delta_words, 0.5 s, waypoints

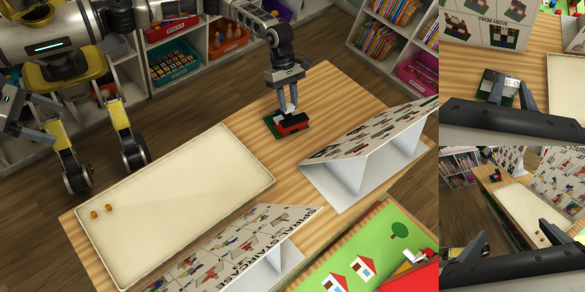R -376 664 496, 82 57 5, 19 -19 -96, 110. L 240 773 664, 25 85 -47, -88 -1 -48, 30. Camera 902, 3 83 55, 100 -4 0

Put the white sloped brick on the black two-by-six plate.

R right 0 L right 27 down 26 away 11 cw 4 tipright 1 close 30
